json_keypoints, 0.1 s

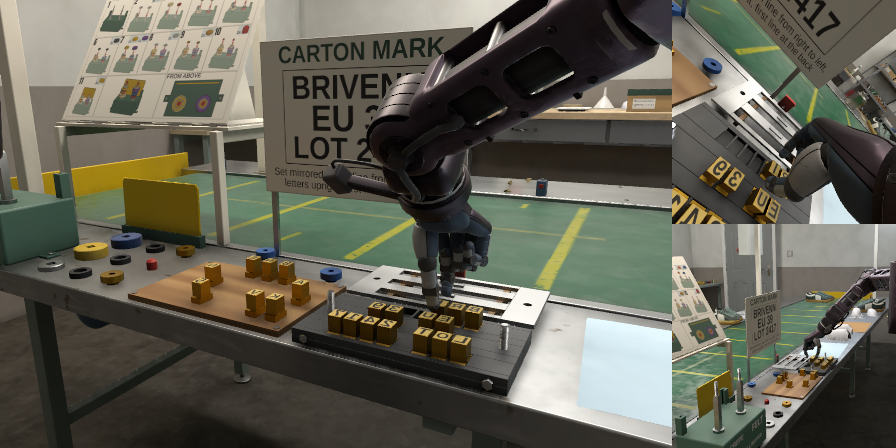R 452 -209 37, 0 -4 -100, 100 -2 0, 17, tips 13 19 104, 13 59 106, 6 37 57, -8 35 51, -18 34 46. Base. Camera -54 -371 242, 84 48 -24, 49 -87 -1
{"arm": {"points": [452.3, -204.7, 157.2, 433.8, -208.9, 37.3, 470.4, -209.5, 37.3], "thumb": [13.0, 18.7, 104.2], "index": [13.1, 59.1, 105.6], "middle": [5.6, 36.7, 56.7], "ring": [-8.3, 34.7, 50.6], "little": [-18.3, 33.5, 45.9]}, "base": [0.0, 0.0, 0.000]}

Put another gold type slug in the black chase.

{"arm": {"points": [449.4, -197.2, 170.8, 430.3, -201.5, 50.9, 468.0, -202.1, 50.9], "thumb": [12.9, 18.7, 104.2], "index": [13.1, 60.2, 105.7], "middle": [5.6, 36.7, 61.4], "ring": [-8.3, 34.7, 52.3], "little": [-17.1, 32.1, 48.0]}}
